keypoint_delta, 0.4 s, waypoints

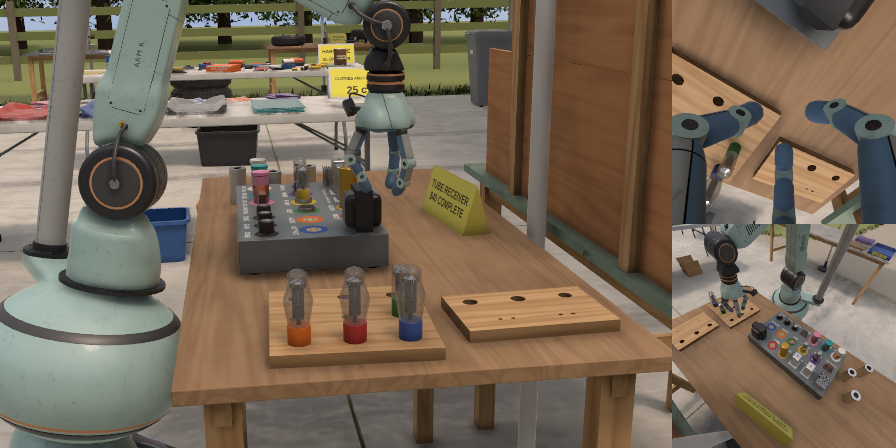R 74 289 1331, -1 100 1, 99 1 15, 42, tips 0 -29 146, 25 15 147, -25 14 146. Base. Camera 459, 0 26 97, 100 2 0

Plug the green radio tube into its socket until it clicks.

R514512354497500500507500497t500500500i500500500m501500500 B500500500
